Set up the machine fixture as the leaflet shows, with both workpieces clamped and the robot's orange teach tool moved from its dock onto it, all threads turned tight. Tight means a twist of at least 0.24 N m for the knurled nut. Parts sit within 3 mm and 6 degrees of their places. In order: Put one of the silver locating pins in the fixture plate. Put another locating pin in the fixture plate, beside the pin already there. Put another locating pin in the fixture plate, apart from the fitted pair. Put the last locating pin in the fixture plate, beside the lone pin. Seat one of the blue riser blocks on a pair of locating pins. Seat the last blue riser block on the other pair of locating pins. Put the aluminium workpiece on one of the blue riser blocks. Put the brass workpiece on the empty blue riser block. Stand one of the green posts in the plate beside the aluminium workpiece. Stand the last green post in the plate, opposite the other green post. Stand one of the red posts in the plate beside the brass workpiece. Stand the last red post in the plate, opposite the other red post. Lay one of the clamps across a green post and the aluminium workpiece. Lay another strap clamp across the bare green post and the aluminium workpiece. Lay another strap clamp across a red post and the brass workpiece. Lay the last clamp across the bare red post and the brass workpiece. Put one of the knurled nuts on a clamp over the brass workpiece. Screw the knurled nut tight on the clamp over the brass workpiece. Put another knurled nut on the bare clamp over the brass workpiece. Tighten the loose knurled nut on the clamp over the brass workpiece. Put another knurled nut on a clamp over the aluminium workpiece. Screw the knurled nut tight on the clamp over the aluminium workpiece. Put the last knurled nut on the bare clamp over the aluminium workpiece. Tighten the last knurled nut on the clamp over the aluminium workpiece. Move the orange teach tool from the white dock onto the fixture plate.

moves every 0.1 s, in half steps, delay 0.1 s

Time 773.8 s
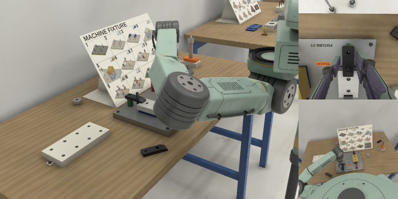C528 R512629483500600500440500420039e514579394

R500494500
R500484500
R500466497
R499450496500498500508
R493446484500488500500
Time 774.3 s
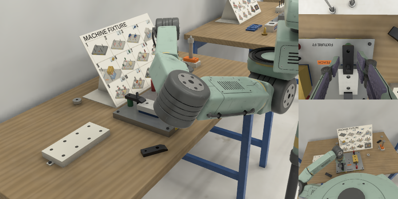C528 R512625483500600500440500420040e514578394

R487454466500476500500
R477478441500458500500
R469506422500444500500e567502436
R462526409500434500500e577510430
R461536402500430500500e581518431
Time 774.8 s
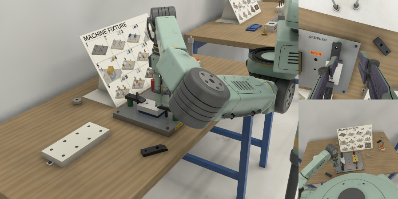C528 R508617472500600500464500407048e524575385

R461540404500432500500e576520441
R465542412500436500500e570514455
R472540427497448500500e553514466
R479536446497462500500e536514477
R484530463499474501500e524512485
